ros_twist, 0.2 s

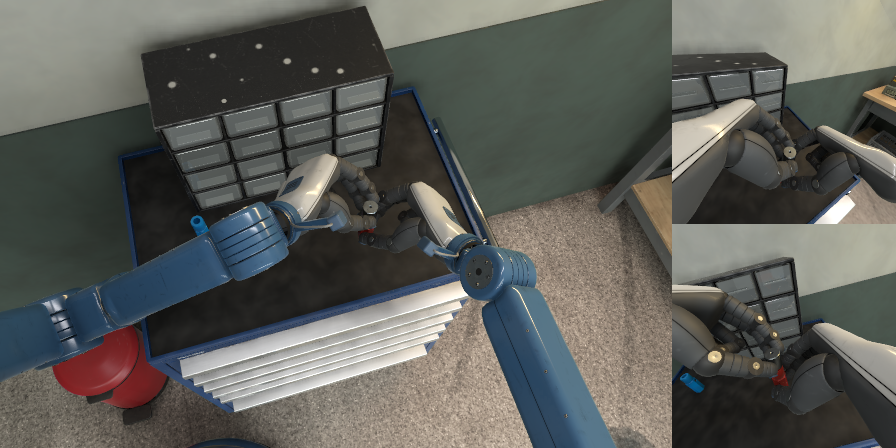R 709 160 1080, -44 56 -70, 79 61 -2, 17, tips 21 45 176, 33 82 179, 9 84 178, -14 61 79, -31 60 72. L 702 169 1144, 47 -40 -78, -65 -76 -1, 17, tips 23 -46 177, 34 -85 178, 8 -83 177, -14 -60 80, -31 -60 72. Camera 380 -92 1968, 29 30 -91, 72 -69 0

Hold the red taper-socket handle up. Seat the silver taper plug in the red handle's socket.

right_twist: {linear: {x: 0.002, y: 0.002, z: -0.002}, angular: {x: -0.04, y: 0.04, z: 0.00}}
right_gripper: {position: 0.002}
right_thumb: {thumb_x: 0.000, thumb_y: 0.000, thumb_z: 0.000}
right_index: {index_x: 0.000, index_y: 0.000, index_z: 0.000}
right_middle: {middle_x: 0.000, middle_y: 0.000, middle_z: 0.000}
right_ring: {ring_x: 0.000, ring_y: 0.000, ring_z: 0.000}
right_little: {little_x: 0.000, little_y: 0.000, little_z: 0.000}
left_twist: {linear: {x: -0.003, y: -0.001, z: -0.016}, angular: {x: 0.03, y: -0.03, z: 0.00}}
left_gripper: {position: 0.002}
left_thumb: {thumb_x: -0.006, thumb_y: 0.001, thumb_z: -0.004}
left_index: {index_x: -0.003, index_y: 0.005, index_z: -0.005}
left_middle: {middle_x: 0.000, middle_y: 0.000, middle_z: 0.000}
left_ring: {ring_x: 0.000, ring_y: 0.000, ring_z: 0.000}
left_little: {little_x: 0.000, little_y: 0.000, little_z: 0.000}
